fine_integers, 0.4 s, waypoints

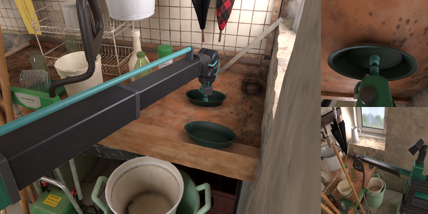R 352 1020 748, 0 0 -100, 90 43 0, 0. Camera 529 153 1364, -33 74 -59, 93 36 -6
35215,102027,74839,-16724,-26583,-36,0

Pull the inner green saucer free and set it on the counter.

35210,102012,74810,-16668,-26572,-90,4000
